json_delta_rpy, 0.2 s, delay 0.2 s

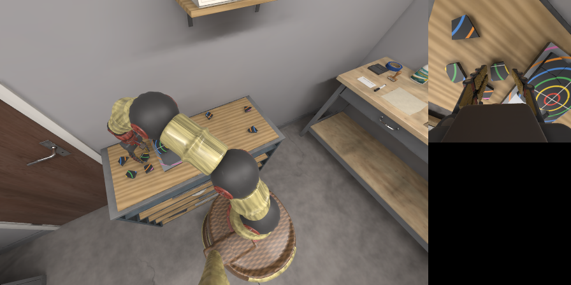R 585 356 48, 0 0 -100, 62 -78 0, 62. Base. Camera 40 167 869, 46 -23 -86, -44 -90 1

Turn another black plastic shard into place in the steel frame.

{"arm": {"position": {"x": 0.1, "y": -0.4, "z": -0.9}, "grip": 0.33}}
